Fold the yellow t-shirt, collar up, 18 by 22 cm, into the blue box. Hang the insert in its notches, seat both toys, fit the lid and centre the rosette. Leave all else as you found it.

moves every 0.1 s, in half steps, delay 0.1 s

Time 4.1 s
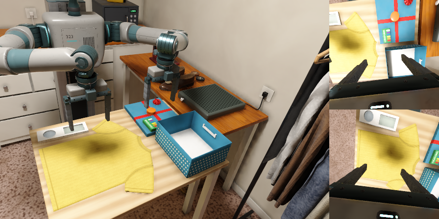C534 R444636424500600500583500556128e357582431 L510629461500600500583500556128e525580537

B541485451
B535487458
B528489466
B520493476
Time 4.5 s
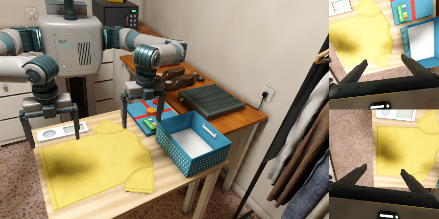C534 R420636394500600500591500541128e339582417 L491629420500600501591500541128e521580498

B511496486
hold
hold
hold
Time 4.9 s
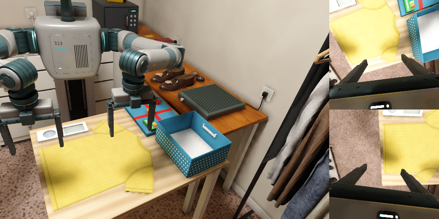C534 R412636387500600500593500537128e332582414 L484629409500600501593500537128e518580486

hold
hold
hold
hold
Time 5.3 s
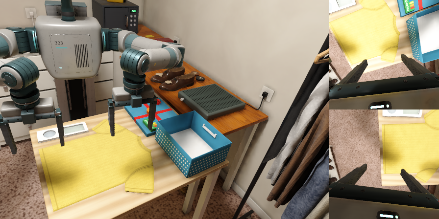C534 R412636387500600500593500537128e332582414 L485628410500600500593500537128e518580486

hold
hold
hold
hold
